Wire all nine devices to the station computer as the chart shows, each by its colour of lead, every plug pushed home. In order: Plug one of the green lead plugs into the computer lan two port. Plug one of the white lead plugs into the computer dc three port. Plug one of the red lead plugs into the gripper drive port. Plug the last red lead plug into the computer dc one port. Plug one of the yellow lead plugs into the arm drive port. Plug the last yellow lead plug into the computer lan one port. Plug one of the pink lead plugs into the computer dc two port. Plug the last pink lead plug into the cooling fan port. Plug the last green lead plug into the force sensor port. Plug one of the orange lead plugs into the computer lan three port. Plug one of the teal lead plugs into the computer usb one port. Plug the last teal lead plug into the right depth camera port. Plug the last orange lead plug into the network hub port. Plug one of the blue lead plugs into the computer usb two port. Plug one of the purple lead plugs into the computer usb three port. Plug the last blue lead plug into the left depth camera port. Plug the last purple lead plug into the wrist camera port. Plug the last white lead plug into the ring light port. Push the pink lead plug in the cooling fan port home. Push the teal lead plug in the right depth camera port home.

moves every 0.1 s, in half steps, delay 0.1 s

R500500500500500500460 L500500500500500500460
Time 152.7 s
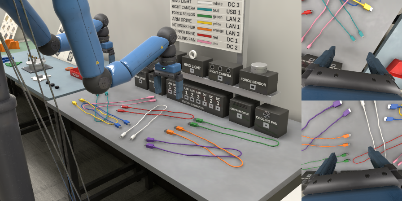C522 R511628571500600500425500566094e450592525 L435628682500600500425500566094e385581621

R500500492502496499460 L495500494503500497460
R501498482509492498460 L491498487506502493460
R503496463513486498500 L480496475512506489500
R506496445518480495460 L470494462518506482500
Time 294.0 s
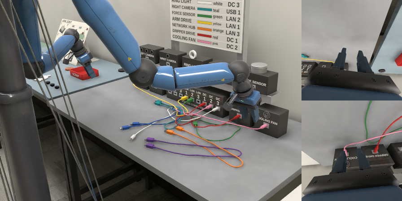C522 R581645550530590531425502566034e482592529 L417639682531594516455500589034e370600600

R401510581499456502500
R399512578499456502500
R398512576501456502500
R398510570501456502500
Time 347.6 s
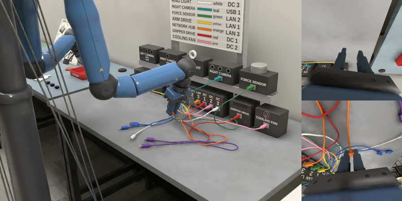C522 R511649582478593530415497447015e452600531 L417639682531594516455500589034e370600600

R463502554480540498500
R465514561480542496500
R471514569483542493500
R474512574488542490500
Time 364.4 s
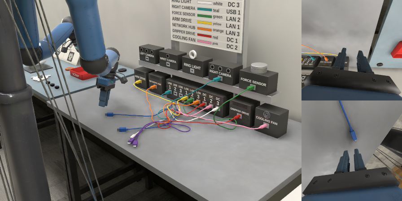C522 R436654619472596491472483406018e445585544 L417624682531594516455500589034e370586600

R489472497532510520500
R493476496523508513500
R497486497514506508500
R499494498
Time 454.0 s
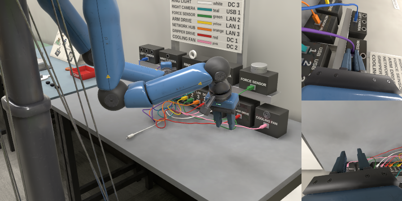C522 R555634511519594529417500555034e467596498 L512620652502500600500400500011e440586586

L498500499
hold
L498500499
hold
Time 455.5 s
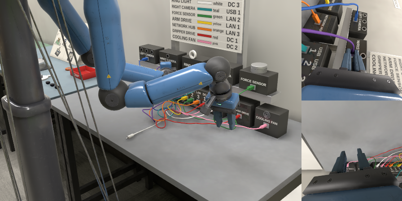C522 R555634511519594529417500555034e467596498 L512620652503499600500400499011e439586586

hold
hold
L503500503
L495500496
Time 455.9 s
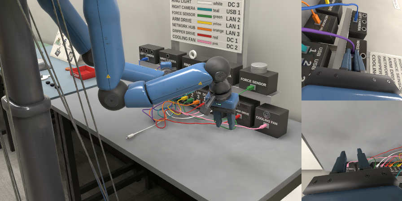C522 R555634511519594529417500555034e467596498 L512620652502500600500400500011e439586586

L493500496
hold
hold
hold
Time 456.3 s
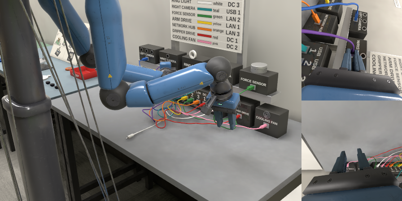C522 R556634511519594528417500555034e467596499 L512620653504500600500400500011e437587586

L497500495500500500523
hold
L495500494
hold
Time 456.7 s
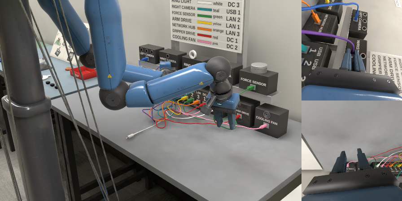C522 R556634511519594528417500555034e467596498 L512620653505500600500400500011e436587586

hold
hold
L501498498
L506498481
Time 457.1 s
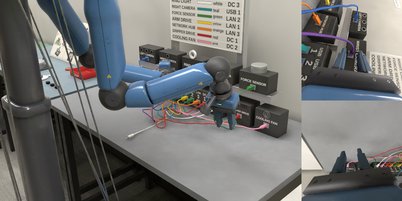C522 R556634511519594529417500555034e467596498 L511620651504500600500400500034e436588585

L509494457498500499500
L506492431495500496500
L497494411490500491500
L483500411480510484500
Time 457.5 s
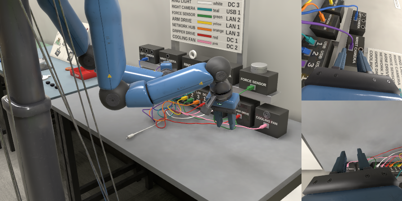C522 R556634511519594528417500555034e467596498 L512619637505504600497400504034e435588580

L471508422471520479500
L467510436465528477500
L466512448461534476500
L466514454458536479500
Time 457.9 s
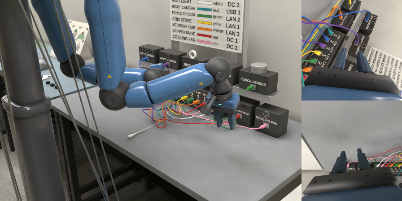C522 R556634511519594529417500555034e467596498 L506621622527527592484407532034e411595579

L468512455457538483500
L468512453457540485500
L468514453455542489500
L470514453456544493500
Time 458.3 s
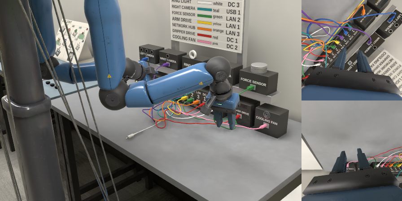C522 R556634511519594529417500555034e467596498 L498624611556550566490425566034e386595583

L471514456459542496500
L475514459467538498500
L480512463472536502500
L483510466474534505500
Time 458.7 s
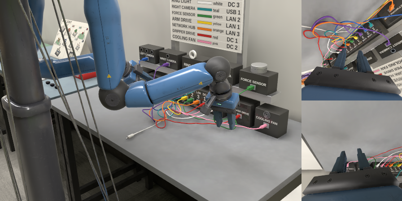C522 R556634511519594529417500555034e467596498 L492627602571563531512446583034e371592580

L486510469475532505500
L487512467476534510500
L486512464475538513500
L485514458474546517500
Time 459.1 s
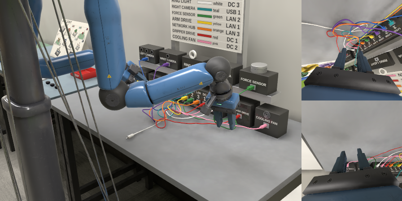C522 R556634511519594529417500555034e467596498 L489629595570571499537464585034e371592574

L485516454473552521500
L483518451476558524500
L481520451481562528500
L481520452488564528500
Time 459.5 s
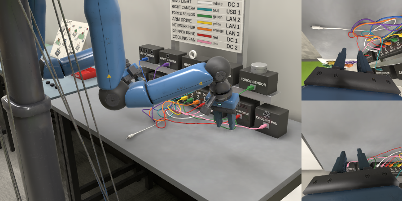C522 R556634511519594529417500555034e467596498 L485633584548578460575487565034e384595575

L478520454493564525500
L476522453501566519500
L475522453507568512500
L475524451508568507500
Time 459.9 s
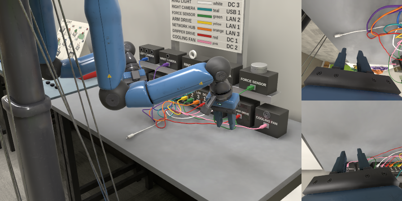C522 R556634511519594528417500555034e467596498 L481638574512582445598499521034e398596581

L475526451510568503500
L475526453511568499500
L476526455511566497500
L476526455511566497500
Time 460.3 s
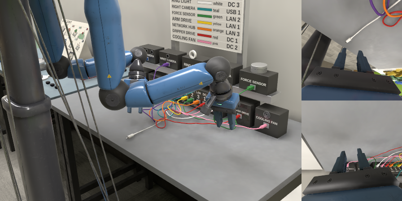C522 R556634511519594528417500555034e467596498 L475644563485587453595500469034e405596582

L473526458512562495500
L479522466508550494500
L484516476506536495500
L491506489503520497500
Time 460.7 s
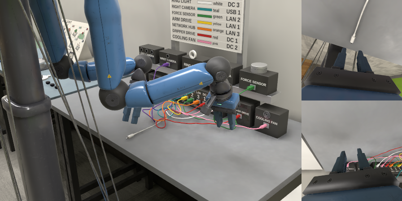C522 R556634511519594529417500555034e467596498 L470649555472591468575500434034e407596581

hold
hold
hold
L500500500
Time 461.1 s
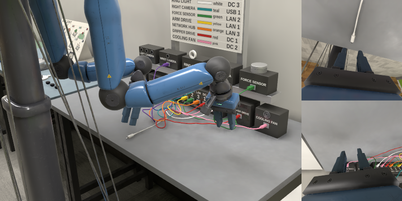C522 R556634511519594529417500555034e467596498 L470649555472591469573500432034e407596580

hold
hold
L502500501
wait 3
L501516504500500500496
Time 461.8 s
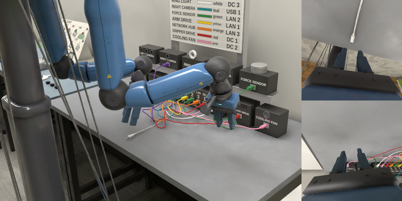C522 R556634511519594529417500555034e467596498 L470649555472591469573500432034e407596580

L504532507
L505546510
L505554510502500501506
L504546507
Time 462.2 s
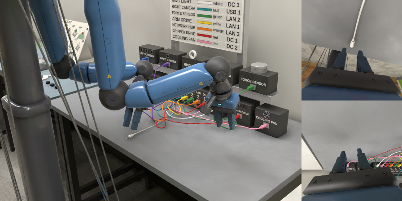C522 R556634511519594529417500555034e467596498 L471657557471591469573500432029e409595581

L501532502500498500500
L500516500
L500504500
hold
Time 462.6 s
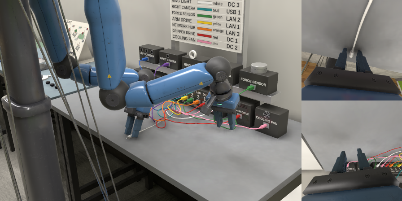C522 R556634511519594529417500555034e467596498 L472663557471591469574501433030e410595581

hold
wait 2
L500500500500500500470
hold
hold
